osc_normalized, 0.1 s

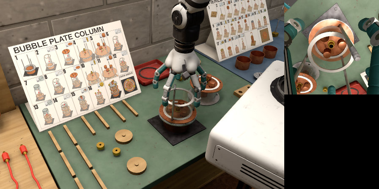R 409 -95 154, 0 0 -100, 96 -29 0, 145, tips 0 -81 147, 77 -25 147, 48 65 147, -47 65 147, -77 -25 147. Base. Camera 38 544 679, 51 -62 -60, -77 -64 0

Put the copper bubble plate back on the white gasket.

[-0.001, -0.001, 0.099, 0.000, 0.000, 0.000, -0.84, 0.000, 0.000, 0.000, 0.000, 0.000, 0.000, 0.000, 0.000, 0.000, 0.000, 0.000, 0.000, 0.000, 0.000, 0.000, 0.000, 0.000, 0.000]
